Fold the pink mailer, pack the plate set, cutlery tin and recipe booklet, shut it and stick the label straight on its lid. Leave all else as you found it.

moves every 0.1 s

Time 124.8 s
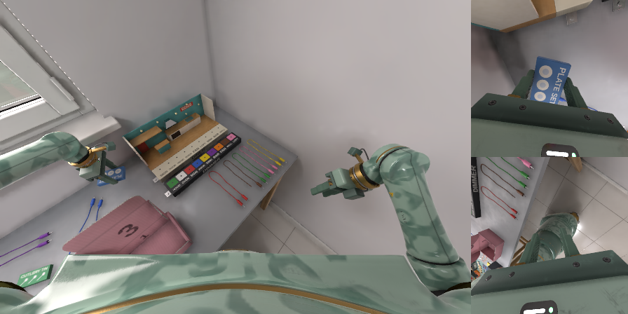C554 R571624302463592508593537501040e606602233 L377641324504600508534506406057e370560255 E500554

L488466465
L488470465
L492481476
L497492490
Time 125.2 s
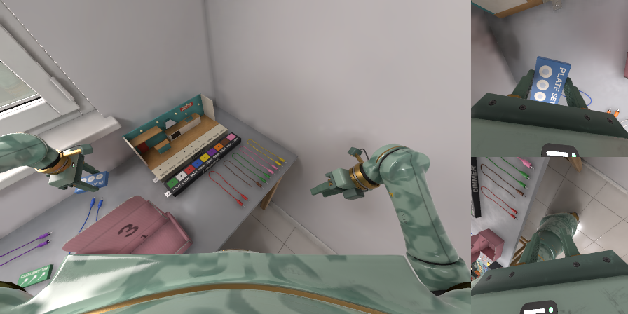C554 R571624302463592508593537501040e606602233 L374631313505600508534506406057e364547244 E500554

hold
hold
B500500501
B496502508
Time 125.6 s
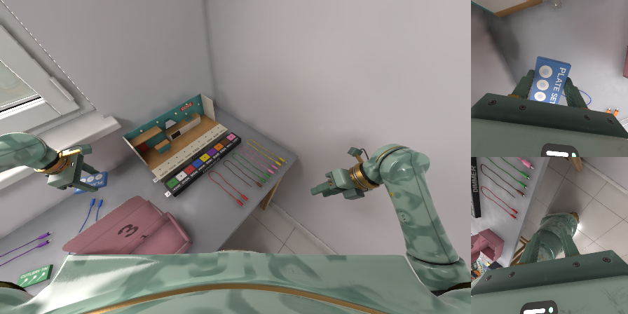C554 R571624302463592508593537501040e606602233 L373631313505600508534505406057e364547243 E500554

B488507521
B480511537
B472515550
B466518561
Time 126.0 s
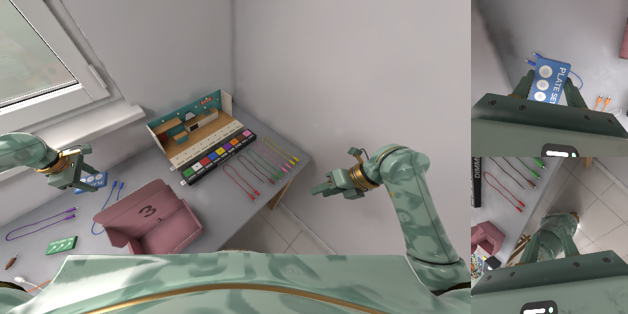C554 R571624302463592508593538501040e607602232 L373631313505600507534505406057e366547248 E500554

B462520569
B460520574
B459520574
B460520572
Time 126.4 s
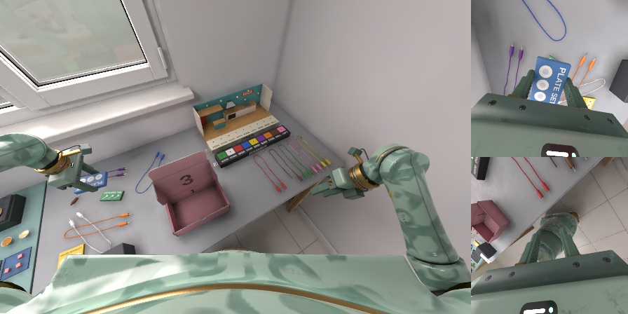C554 R571624302463592508593537501040e607602232 L374631313505600508534505406057e366546249 E500554

B463519565
B469516556
B476512544
B484509530
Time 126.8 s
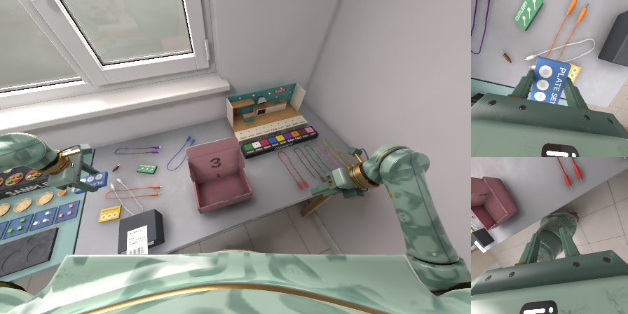C554 R571624302463593508593537501040e606602233 L374631313505600508534506406057e365546244 E500554

B492505514
hold
hold
hold
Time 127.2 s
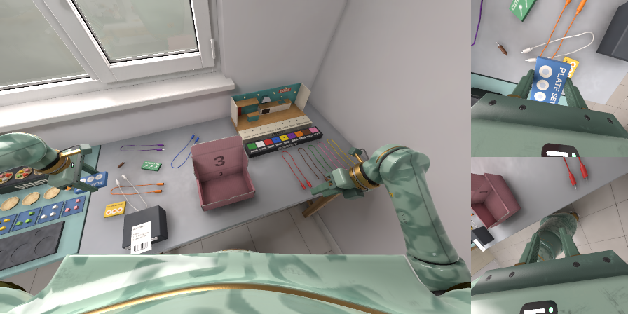C554 R571624302463592508593537501040e606602232 L373631313505600508534505406057e364546243 E500554

hold
hold
hold
hold
